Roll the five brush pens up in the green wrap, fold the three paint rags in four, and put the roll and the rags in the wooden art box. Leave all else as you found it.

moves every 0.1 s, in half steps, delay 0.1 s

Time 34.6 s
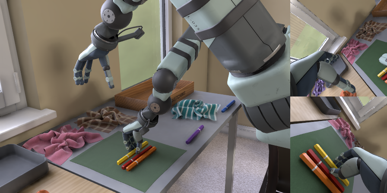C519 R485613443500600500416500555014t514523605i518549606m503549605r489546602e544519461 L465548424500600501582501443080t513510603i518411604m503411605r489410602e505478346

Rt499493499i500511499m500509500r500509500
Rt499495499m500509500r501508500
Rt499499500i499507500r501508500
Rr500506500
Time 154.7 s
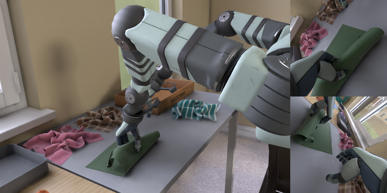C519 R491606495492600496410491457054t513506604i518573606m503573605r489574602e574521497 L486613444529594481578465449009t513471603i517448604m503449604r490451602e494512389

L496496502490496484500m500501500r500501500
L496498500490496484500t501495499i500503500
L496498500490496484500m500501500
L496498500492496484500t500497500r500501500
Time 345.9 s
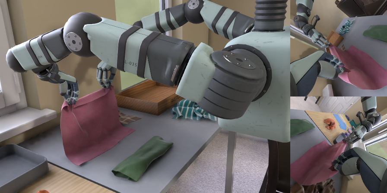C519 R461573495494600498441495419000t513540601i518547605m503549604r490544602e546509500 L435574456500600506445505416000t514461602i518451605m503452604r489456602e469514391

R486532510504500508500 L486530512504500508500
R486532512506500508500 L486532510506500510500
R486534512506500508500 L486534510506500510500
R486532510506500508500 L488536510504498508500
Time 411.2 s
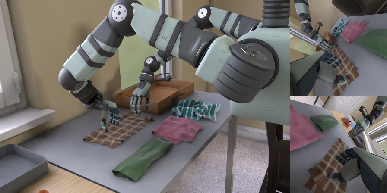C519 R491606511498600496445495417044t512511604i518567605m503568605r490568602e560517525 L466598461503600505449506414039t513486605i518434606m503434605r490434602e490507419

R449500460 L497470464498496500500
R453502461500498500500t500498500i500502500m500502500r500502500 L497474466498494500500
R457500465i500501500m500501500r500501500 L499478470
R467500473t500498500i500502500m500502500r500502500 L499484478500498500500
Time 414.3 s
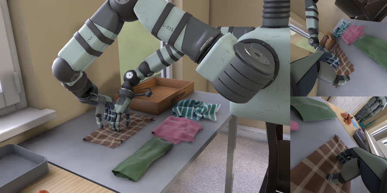C519 R472617496499600496447496415052t513507604i518571605m503571605r489572602e546535512 L464589450502600505453505412039t513486605i518434606m503434605r490434602e491499414

hold
R504508500t500501501
hold
hold
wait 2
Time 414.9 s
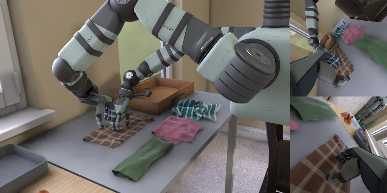C519 R472617496499600497447497415052t513506605i518571605m503571605r489572602e545535512 L464589450502600505453505412039t513486605i518434606m503434605r490434602e491499414

Ri500499500r500498500
Rt500506500i500496500m500498500r500494500
Rt500511499i500493500m500497500
Rt500515499i500492500m500496500
Rt501519497i500491499m500494499r500496500
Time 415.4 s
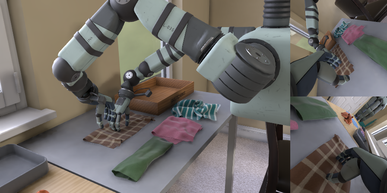C519 R472617496499600497447497415046t513510604i518566605m503569605r489567602e545535512 L464589450502600505453505412039t513486605i518434606m503434605r490434602e491499414

R504506498t501513498m500494499r500495500
Rt500506500m500495500r500493500
R506506498t500500501i500498500m500496500r500494500
Rt499498501
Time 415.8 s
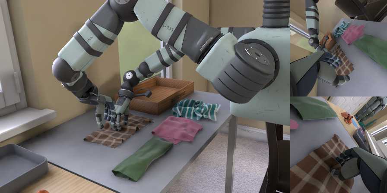C519 R472617496499600497447497415025t513524603i518559604m503563604r489561602e545536512 L464589450502600505453505412039t513486605i518434606m503434605r490434602e491499414

Rt500495501i500502501m500500501r500502500
R504508500498500500500t500492502i500504501r500505500
Rt500492502i500505501m500502501r500505500
Ri500502500m500499500r500501500
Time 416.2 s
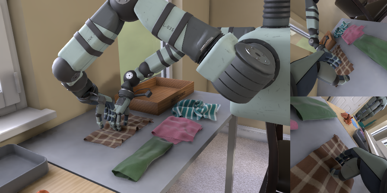C519 R472617496498600496447496415027t513522603i518561605m503562605r489562602e545536512 L464589450502600505453505412039t513486605i518434606m503434605r490434602e491499414

R506510500498500500500t499492501m500499500
Rt500498501m500499500r500497500
R506510502t500498501r500499500
Rt500504500i500497500m500498500r500496500
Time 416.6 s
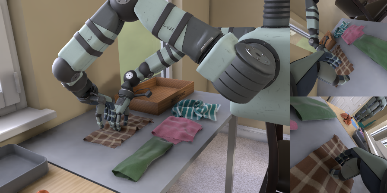C519 R472617496498600496447495415028t513522604i518562605m503562605r489561602e545536512 L464589450502600505453505412039t513486605i518434606m503434605r490434602e491499414

R506510500498500500500t501510498i500493499m500496499r500496500
R506508500t501518495i499489498m500494498r500496500
Rt502519494i499489497m500493498r500496500
R504506498498500502500i500491498m500494499
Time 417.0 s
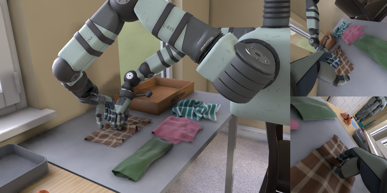C519 R472617496498600495447495415009t514534601i517554604m503557604r489557602e546536513 L464589450502600505453505412039t513486605i518434606m503434605r490434602e491499414

R506506500498500502500t501507498m500495500r500496500
R506506500i500494499r500496500
R506508500498500500500t500504499r500496500
Rt500506498i500493499m500496500r500497500
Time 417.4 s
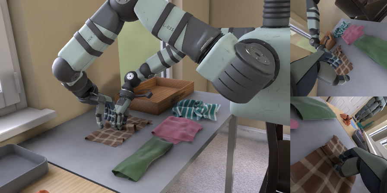C519 R472618496496600494448493415002t514538600i517551604m503553604r489553602e546537513 L464589450502600505453505412039t513486605i518434606m503434605r490434602e491499414

Rt500506498i500494499r500497500
R506510500500500500500t501509496i500492498m500495499
R506510500498500500500r500497500
Rt501512495i500491497m500495498
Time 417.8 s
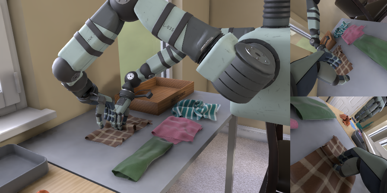C519 R471617496495600493448491415001t514537601i518551604m503552604r489550603e546537513 L464589450502600505453505412039t513486605i518434606m503434605r490434602e491499414

Ri499490497
R506508500498500500500t501513494
Rm500494498
Ri500489496r500498499
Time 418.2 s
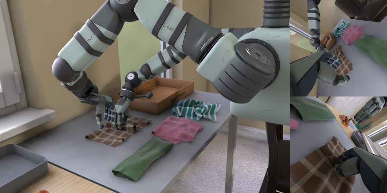C519 R472617496495599491448490415001t513538601i517551604m503551604r489549603e547538514 L464589450502600505453505412039t513486605i518434606m503434605r490434602e491499414

R506510500498500500500
Rt502514494
R506508500
hold
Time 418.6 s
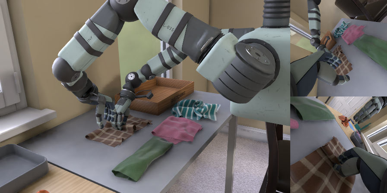C519 R471617496494599490448488415000t514538601i518551605m504551605r489548603e547539514 L464589450502600505453505412039t513486605i518434606m503434605r490434602e491499414

hold
Rm501494498
Ri500488496r500498500
R506510500
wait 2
R508504500 L502496494
R508496500 L502494486500498500500
R506486500502502498500 L501492480
R506476500t501514493i499487495 L503490476
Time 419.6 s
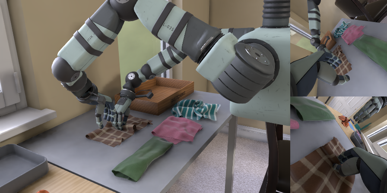C519 R472617496494599490448489415000t514538601i518551605m504550605r489548603e547538515 L464589449502600505454505412039t513486605i518434606m503434605r490434602e491498413

R504466500 L503490470500498500500
R504464500 L503490466
R504462498502500498500 L505490466500498500500
R504460498502502498500 L505488468
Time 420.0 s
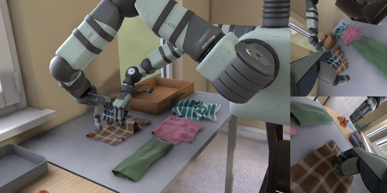C519 R472610496495599491447490416000t514538601i519551605m504550605r489547603e548530515 L464587441502600505455505411039t513486605i518434606m503434605r490434602e492495409

R504458498 L505490466500496500500
R504456498 L505490464500494500500e499488478
R500450494498502500500 L509490462500494500500e501482468
R498444490 L511490460500494500500e503484470
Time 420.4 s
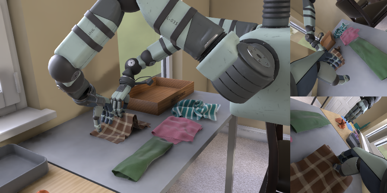C519 R473602496496600492446491416000t514538601i519551605m504550605r489547603e549524515 L465585435502600505458506410039t513486605i518434606m503434605r490434602e493493406

R496440486500502500500 L511490458500492500500
R494440484500502500500 L511490460498492500500
R494444484500502500500 L509490464498492500500
R493450482500502500500 L509492466500492500500
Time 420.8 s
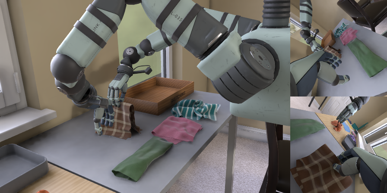C519 R471590493496600492445491417000t514538601i519551605m504550605r489547603e550516514 L467583426502600505463505407039t513486605i518434606m503434605r490434602e494489401

R491460480 L509492472500494500500
R489468478 L507492478500494500500
R485474472498502502500 L505494482500494500500
R483476465496502504500 L506494484500494500500
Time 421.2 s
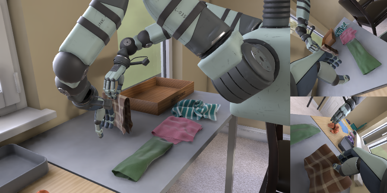C519 R469581489496600492444491418000t514538601i519551605m504550605r489547603e550512512 L468582420502600505468506406039t513486605i518434606m503434605r490434602e495486398

R481478459496500504500 L506492484500494500500
R477480457496500504500 L506492486500494500500
R477484455494500504500 L506494486500494500500
R477484455494502504500 L504494488498494500500
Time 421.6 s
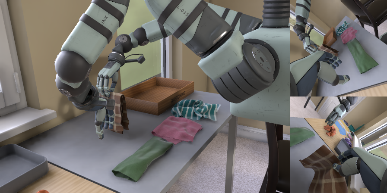C519 R463576478493599489444487418000t514538601i519551605m504550605r489547603e547512506 L469580416502600506473506404039t513486605i518434606m503434605r490434602e497485395

R479486459494502504500 L504494492498496500500
R483488465494500504500m500494497 L506494492500496500500
R489492472496500504500
R493494480 L504498498500498502500
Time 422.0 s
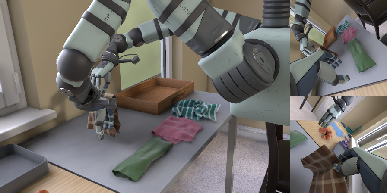C519 R458574470491598485444482419000t514538601i519551605m504550605r489547603e545514503 L469579414502600505476505403039t513486605i518434606m503434605r490434602e497484395

R498496490498500502500
Rr500499500 L502498500500500500500
hold
R504498500
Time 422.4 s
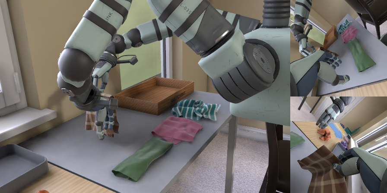C519 R457573468490598484444481420000t514538601i519551605m503550605r489547602e544515502 L469579413501600505477505403039t513486605i518434606m503434605r490434602e498484395

hold
hold
hold
R504498502 L504498502
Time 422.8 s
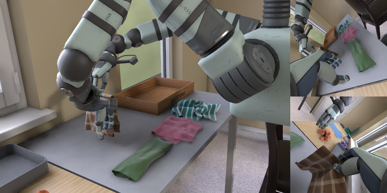C519 R457573468490598484444481420000t514538601i519551605m503550605r489547603e544514502 L469579413501600505477505403039t513486605i518434606m503434605r490434602e498484394

hold
hold
hold
hold
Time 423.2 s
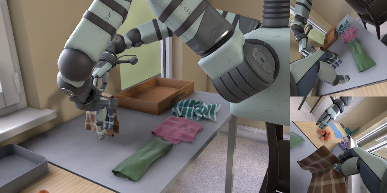C519 R457573468490598484444481420000t514538601i519551605m503550605r489547603e544514502 L469579413501600505477505403039t513486605i518434606m503434605r490434602e498484395

hold
hold
R506510506494500506500
R510524510486500510500
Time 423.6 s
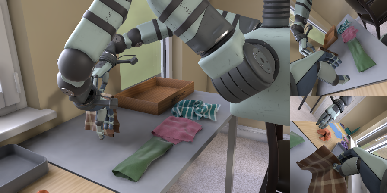C519 R457573468490598484444481420000t514538601i519551605m503550605r489547603e544514502 L469579413501600505477505403039t513486605i518434606m503434605r490434602e498484395

R512532516482500515500
R515534522482500515500
R517530523486500510500
R519524523
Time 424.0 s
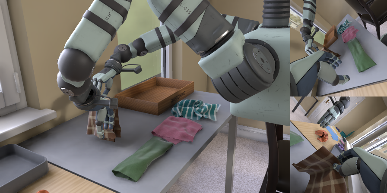C519 R458579471481594472446466423000t514538601i519551605m503550605r489547603e546520510 L469579413501600505477505403039t513486605i518434606m503434605r490434602e498484395

R521516529496500502500
R527512535
R531512543
R531510545
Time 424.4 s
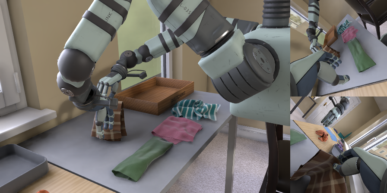C519 R462584477478592469447462424000t514538601i519552605m503550605r489547603e549523516 L469579413501600505477506403039t513486605i518434606m503434605r490434602e498484395

R531510545
R531510543
R531514541
R531516537
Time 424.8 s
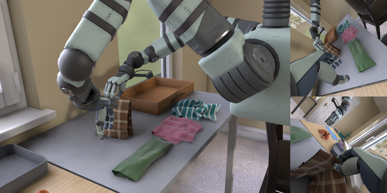C519 R468587487478592469447462424000t514538601i519552605m503550605r489547603e554523521 L469579413501600505477505403039t513486605i518434606m503434605r490434602e498484395

R529522533e519518523
R527526533
R527530533502500498500
R525532531504500498500
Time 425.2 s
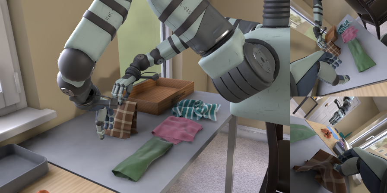C519 R474591495478592469447462424000t514538601i519552605m503550605r489547603e558525526 L469579413501600505477505403039t513486605i518434606m503434605r490434602e498484395

R523532527504500498500
R523532525504500498500
R523532527
R521532527502500498500
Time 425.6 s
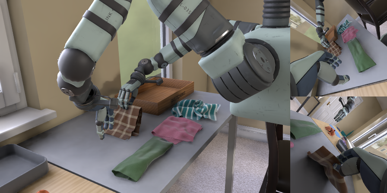C519 R479599501480594471447465423000t514538601i519552605m503550605r489547603e560528529 L469579413501600505477505403039t513486605i518434606m503434605r490434602e498484395

R521534525504500498500
R521534523
R521532521502500498500
R519530519502500498500
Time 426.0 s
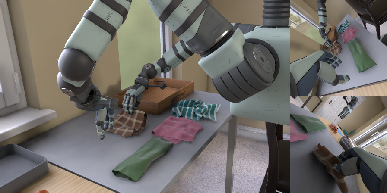C519 R483606507481594473446467422000t514538601i519552605m503550605r489547603e561532530 L469579413501600505477505403039t513486605i518434606m503434605r490434602e498484395

R512522516
R510514510502500500500
R506506504
hold
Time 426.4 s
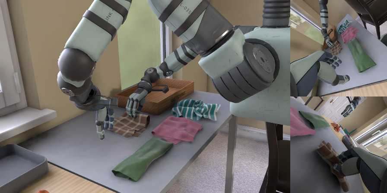C519 R485612511482595474446468422000t514538601i519552605m503550605r489547603e562536531 L469579414501600505477505403039t513486605i518434606m503434605r490434602e498484395

hold
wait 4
R500498498
hold
hold
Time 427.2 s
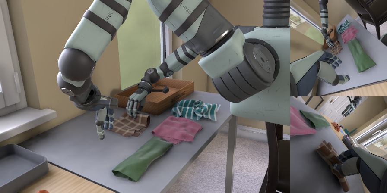C519 R485612511482595474446469422000t514538601i519552605m503550605r489547603e562536531 L469579413501600505477505403039t513486605i518434606m503434605r490434602e498484395

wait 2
Rt500511495i498489496m500495498
Rt500508497i499490497m500496499
R504498500t500507497i499491497
Rt500501499i500494498m500498499r500502500
Rt499493502i500499500m500501500r500505500
R502496500502500498500t499486503i500505500m500506500r501509499
R504494502t499488503i500503501m500504501r501505499
